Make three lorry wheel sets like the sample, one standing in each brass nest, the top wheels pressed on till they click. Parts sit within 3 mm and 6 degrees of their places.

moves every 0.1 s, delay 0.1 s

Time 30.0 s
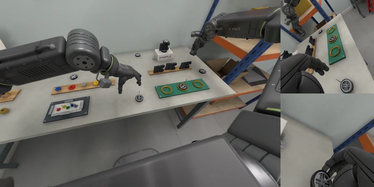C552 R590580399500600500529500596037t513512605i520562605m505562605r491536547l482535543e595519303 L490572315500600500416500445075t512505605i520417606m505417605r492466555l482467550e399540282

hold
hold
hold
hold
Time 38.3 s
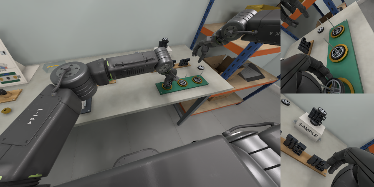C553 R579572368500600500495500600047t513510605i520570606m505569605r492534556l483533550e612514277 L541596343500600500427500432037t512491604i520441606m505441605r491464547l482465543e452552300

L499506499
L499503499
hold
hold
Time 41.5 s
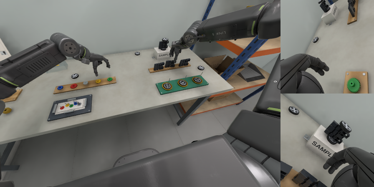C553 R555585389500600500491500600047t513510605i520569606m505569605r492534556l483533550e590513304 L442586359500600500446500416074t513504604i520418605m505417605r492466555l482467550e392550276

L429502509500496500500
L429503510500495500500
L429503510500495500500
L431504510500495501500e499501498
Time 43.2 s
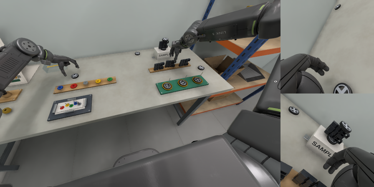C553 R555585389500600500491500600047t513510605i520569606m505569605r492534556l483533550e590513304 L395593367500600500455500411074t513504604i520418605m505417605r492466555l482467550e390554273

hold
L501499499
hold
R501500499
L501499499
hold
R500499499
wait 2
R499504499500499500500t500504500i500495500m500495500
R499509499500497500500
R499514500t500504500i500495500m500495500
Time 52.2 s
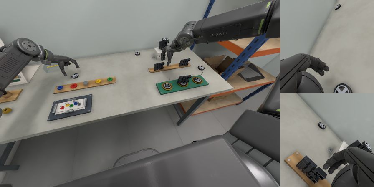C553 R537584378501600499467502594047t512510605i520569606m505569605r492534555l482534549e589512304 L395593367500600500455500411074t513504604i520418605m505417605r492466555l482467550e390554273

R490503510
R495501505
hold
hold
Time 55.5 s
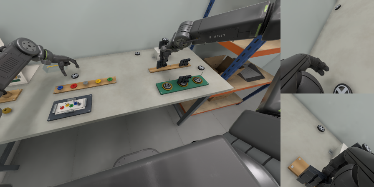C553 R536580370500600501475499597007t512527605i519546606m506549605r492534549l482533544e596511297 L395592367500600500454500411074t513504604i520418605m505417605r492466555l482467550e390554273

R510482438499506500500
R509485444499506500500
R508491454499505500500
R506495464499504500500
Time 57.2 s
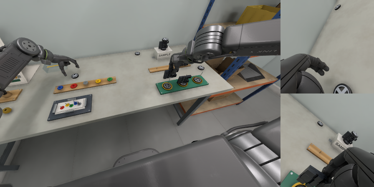C552 R540574343496600503486497599007t512527605i519546606m506549605r492534548l482534543e610513282 L395592367500600500455500411074t513504604i520418605m505417605r492466555l482467550e390554274

R500506499
R500506499
hold
hold
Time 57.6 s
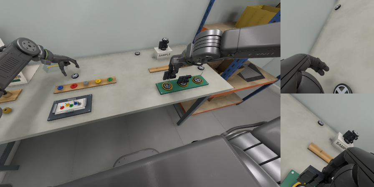C553 R540577343496600503486497599007t512527605i519546606m506549605r492534548l482534543e610514282 L395592367500600500454500411074t513504604i520418605m505417605r492466555l482467550e390554274

hold
hold
R501508499e501506505
R501517499
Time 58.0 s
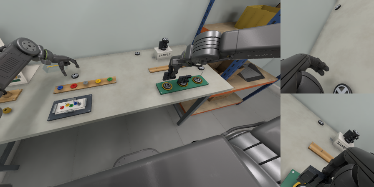C552 R540577343496600503486497599007t512527605i519546606m506549605r492534548l482534543e610514283 L395592367500600500454500411074t513504604i520418605m505417605r492466555l482467550e390554274

R501526499
R500530499
R500527499
R500522498
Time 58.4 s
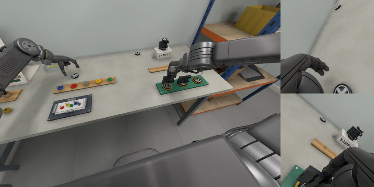C553 R540586343496600502486497599007t512527605i519546606m506549605r492534548l482534543e610518286 L395593367500600500455500411074t513504604i520418605m505417605r492466555l482467550e390554274

R500514499
R500509499
hold
hold
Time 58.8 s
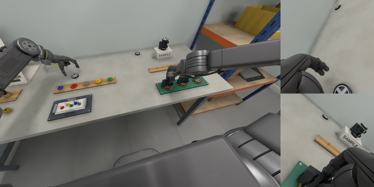C553 R540590343496600502486497599007t512527605i519546606m506549605r492534548l482534543e609519288 L395593367500600500454500411074t513504604i520418605m505417605r492466555l482467550e390554274

hold
hold
Rt502510497i499494498m499496498 L500505498t500495500i500506500m500505500
Rt500501500i500499500m500499500 L500511498
Rt500499500i500501500m500501500 L499517498t500495500i500506500m500505500
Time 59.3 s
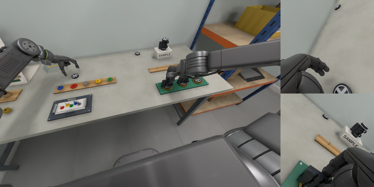C553 R540590343496600503486497599009t512526605i519546606m505549605r492534548l482534543e609519288 L395594367500600500455500411066t513500605i520422605m505421605r492466555l482467550e390555273

Rt500499500i500501500m500502500 L499520499t500495500i500506500m500505500
Rt500499500i499502500m500502500 L499519499t500495500i500506500m500505500
Rt500498500i499503500m500503500 L500517499t500495500i500506500m500505500
Rt500493499i500511499m500508499r500500502l500500502 L500512499t500496500i500506500m500505500
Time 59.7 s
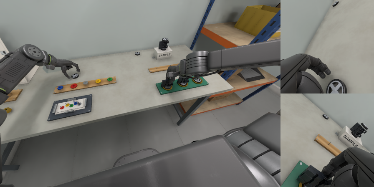C553 R540590343496600503486497599013t512525605i519549606m506552606r492534548l482534543e609519288 L395600367500600500454500411054t513495605i520430605m505427605r492466555l482467550e390558273

Rt501488499i501516499m500513499r500499503l500499503 L500508498t500496500i500505500m500505500
Rt501485500i501518499m500516500 Lt500496500i500505500m500505500
Rt500490500m500511501r500500505l500499504 L500501499t500496500i500505500m500505500
Rr500500504 Lt500496500i500505500m501505500
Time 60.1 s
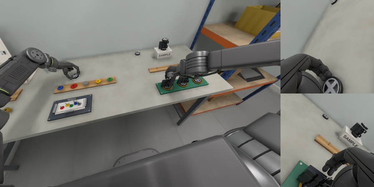C553 R540590343496600503486497599045t513510605i520567605m506568605r492534552l482533547e609519288 L395602367500600500454500411043t513490605i520436605m505433605r492466555l482467550e390559273

Rt500499500m500501500l500500503 Lt500496500i500505500m501505500
Rr500500502 Lt500501500i500499500m500505500
Lt500501500i500499500m500505500
Lt500493499i499504499m500503499
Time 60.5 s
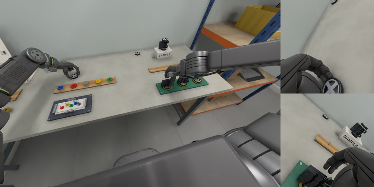C552 R540590343496600503486497599047t512509605i520569605m506569605r492534555l482533550e609519288 L395602367500600500454500411041t512491605i520437605m505438606r492466555l482467550e390559273

Lt501478496i499511498m500508497r500500498l500500498
Lt503465491i498516496m499514495
Lt504464489i498517496m499516494r500500498l501500498
Lt504464488i498519495m499518493r500500498l501499498
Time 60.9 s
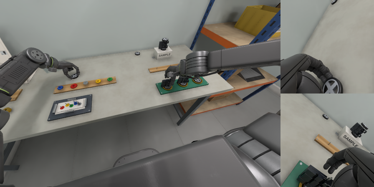C552 R540590343496600503486497599047t512509605i520569605m506569605r492534555l482533550e609519288 L395602367500600500454500411036t512487604i520439605m505438605r492466553l482467548e390559273

Lr500500498
R500498499 L501498499t502469491i498517496m500516495r500500498l500500498
R500490499 L503491497t501477495i498512497m501512497r500500498l500500498
R501480499 L507481496t501484497i499509498m501509498r500500498
R501470499 L514469492t500486498i499508498m501508498r500500498l500500498
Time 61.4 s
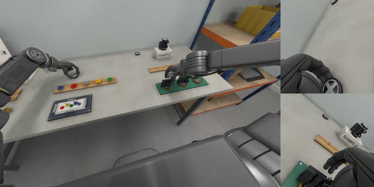C553 R540589343496600503486497599047t512509605i520569605m506569605r492534555l482533550e609518287 L395601367500600500454500411036t512487605i520439606m505438606r492466550l482466545e390558273

R501465498 L522460488t500487498i499507499m500507498r500499498
R500467498 L534457483t501487498l500499498e489480489
R500474498 L544458479r500499499e488479486
R500483499 L552461476t501485498r500499499
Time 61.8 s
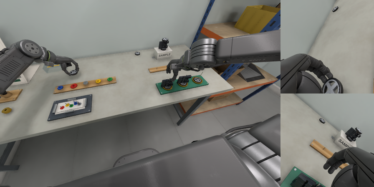C552 R540579343496600503486497599047t512509605i520569605m506569605r492534555l482533550e610515283 L403589363500600501455501411037t512488604i520439606m505438606r492465548l482466543e386552269

L555464474
L552468475
L546472478499500499500
L537477482
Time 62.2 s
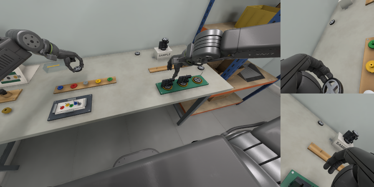C552 R540576343496600503486497599047t512509605i520569605m506569605r492534555l482533550e610514282 L419578356499600501455500411037t512488604i520439606m505438606r492464547l482465543e384547266

L529482485
L521488489
L514492493
L508495496
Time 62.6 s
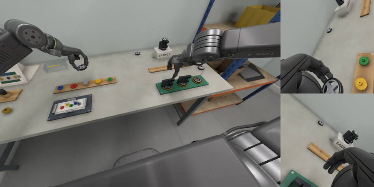C552 R540576343496600503486497599047t512509605i520569605m506569605r492534555l482533550e610514282 L428573352500600500455500411037t512488605i520439606m505438606r492464547l482465543e384545266

Lt501490499i499506499m500505499
hold
hold
hold
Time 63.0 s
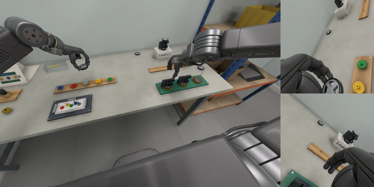C552 R540576343496600503486497599047t512509605i520569605m506569605r492534555l482533550e610514282 L429572351500600500455500411037t512489605i520439606m505438606r492464547l482465543e384545266

B503499496
B511495484
B522489467
B532484451
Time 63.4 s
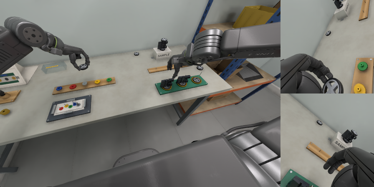C552 R540575343496600503486496599047t512509605i520569605m506569605r492534555l482533550e612514284 L429572352501600500455501411037t512489605i520439606m505438606r492464547l482465543e386545272

B539480439
B543478433
B543478433
B539480438
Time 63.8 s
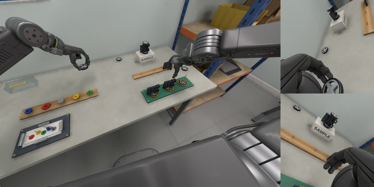C553 R540576343496600502486497599047t512509605i520569605m506569605r492534555l482533550e612514282 L429572351501600500455500411037t512489605i520439606m505438606r492464547l482465543e386545272

B532483448
B524488463
B513494480
hold
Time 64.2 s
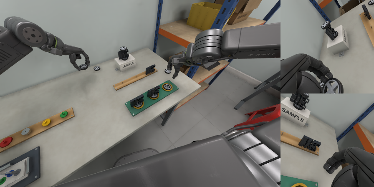C553 R540576342496600502486497599047t512509605i520569605m506569605r492534555l482533550e610514281 L429572351500600500455500411037t512489605i520439606m505438606r492464547l482465543e384545266

hold
hold
hold
hold
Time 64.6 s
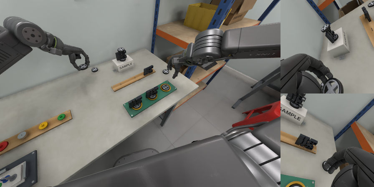C552 R540576343496600503486497599047t512509605i520569605m506569605r492534555l482533550e610514283 L429572351500600500455500411037t512489605i520439606m505438606r492464547l482465543e385545267

hold
hold
R499499499 L501498497
R494502507500497500500 L507496495500499500500
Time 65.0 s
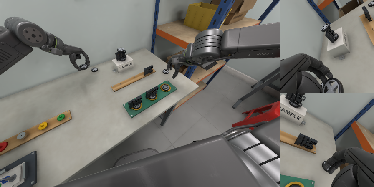C552 R540576343496600503486497599047t512509605i520569605m506569605r492534555l482533550e610514282 L429572351500600500455500411037t512489605i520439606m505438606r492464547l482465543e384545266

R487504516500493499500 L516494491500498500500
R478508526499488499500 L527495484500496500500
R471509535499484499500 L537498478500494500500
R463512543500480498500 L546502472500493500500t502488498i498507498m501505498
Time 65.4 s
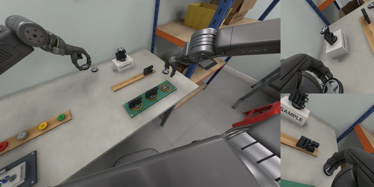C552 R536578348497600501479498598047t512509605i520569605m506569605r492534555l482533550e603510289 L435571348500600500457500410037t512489605i520439606m505438606r492464547l482465543e384544266

R459514548500478498500 L552505469500492500500t502487498m501506498
R459514548500478498500 L556506467500492500500t502485498i499508498e509490511
R463512544501480499500 L558507466500492499500t501485498e513483514
R470510536501484500500 L559506465500492499500e518474517
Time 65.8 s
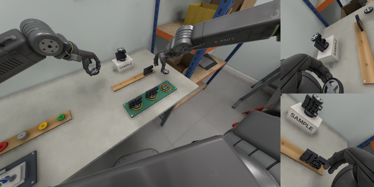C553 R524582363500600499457501590047t512509605i520569605m506569605r492534555l482533550e590510302 L451572339500600500465500406037t513489604i520440605m506439605r492464547l482465543e387541269

R477507527501487500500 L559506465500491499500e524464519
R484505519501491500500 L558507465500491500500e531460522
R489502512501494500500 L558507465500491500500e538455523
R494501507 L558507465499491500500e546452523
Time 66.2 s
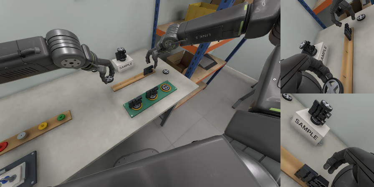C553 R517584371501600500445501583047t512509605i520569605m506569605r492534555l482533550e584513308 L470575328500600501474501403037t513489604i520440605m506439605r492464547l482465543e395529275

L557507466499492500500e553451521
L552507468499492500500e556453517
L545507472500493500500e555457511
L536508478500494499500e546470509
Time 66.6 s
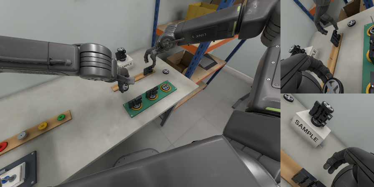C553 R516585373501600500444500583047t512509605i520569605m506569605r492534555l482533550e583513309 L487577318500600500483500401037t513489604i520440605m506439605r492464547l482465543e412514281

L527509483500496499500
L518508488500497499500
L510507492
L505504495
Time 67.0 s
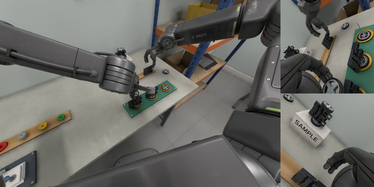C553 R516585373500600500444500583047t512509605i520569605m506569605r492534555l482533550e582513309 L496580313500600500488500401037t513489604i520440605m506439605r492464547l482465543e421510283

hold
hold
hold
hold
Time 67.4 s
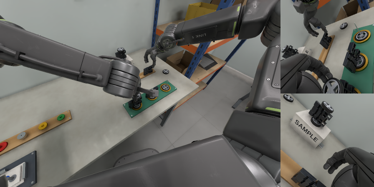C553 R516585373500600500444500583047t512509605i520569605m506569605r492534555l482533550e583513309 L497581312500600500488500401037t513489604i520440605m506439605r492464547l482465543e422510284

hold
hold
L499500499
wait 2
L498501498
L498502497
L498503497
L498504497
